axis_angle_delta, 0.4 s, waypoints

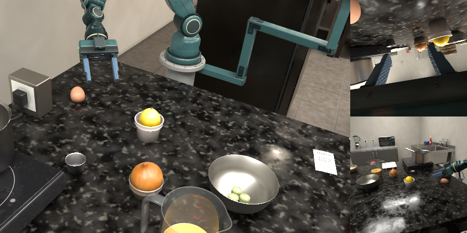R 447 -73 101, 64 58 -50, -67 74 0, 68. Camera 1305 481 672, -78 -29 -56, -41 90 12

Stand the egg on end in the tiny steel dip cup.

position: -1.9 -10.0 -1.8; rotation: -0.66 0.74 -0.15 9.3
